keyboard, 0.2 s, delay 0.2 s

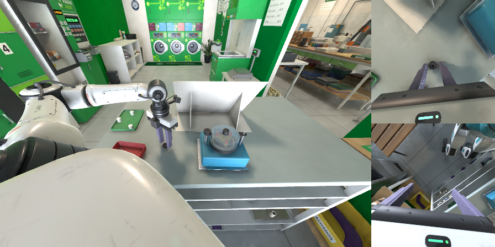R 466 185 -114, 0 100 0, -67 0 74, 128. L -94 435 395, 0 100 0, 79 0 -61, 40. Base. Head 48 39. Camera 1323, 0 63 78, 100 0 0

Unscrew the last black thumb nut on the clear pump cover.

L> d25 r33 s6 e7
